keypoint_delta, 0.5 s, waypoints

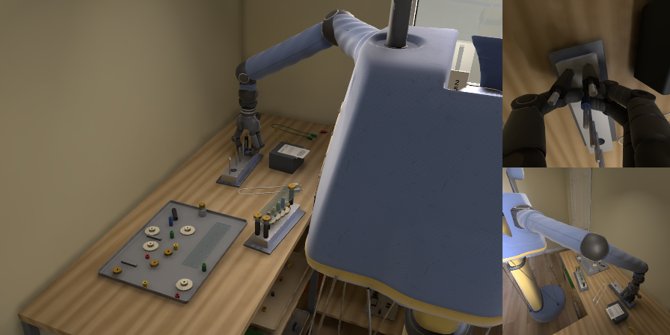R -9 1083 1987, -1 100 -5, 78 -2 -62, 4, tips 0 -16 158, 15 8 159, -15 13 160. Base. Camera 1127, 0 50 87, 100 -1 0

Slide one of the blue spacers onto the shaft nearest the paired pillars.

R500501500495501504503500498t500497500i500504500m500503500 B500500500
